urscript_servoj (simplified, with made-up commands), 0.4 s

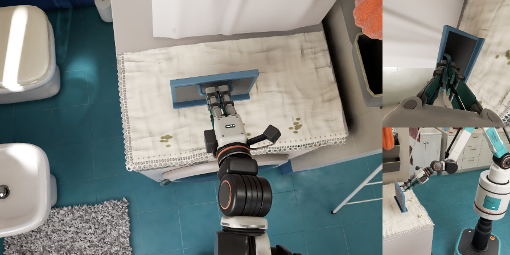R joints 56 40 156 19 32 -112, 478 -592 173, 61 -61 -50, -35 36 -86, 7. Torso joints 179. Camera 396 -378 884, 12 -17 -98, -80 -60 1
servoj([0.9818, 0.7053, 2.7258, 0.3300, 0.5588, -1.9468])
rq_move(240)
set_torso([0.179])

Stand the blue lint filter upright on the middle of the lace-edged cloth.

servoj([1.0675, 0.7784, 2.7334, 0.4462, 0.5860, -2.0881])
rq_move(255)
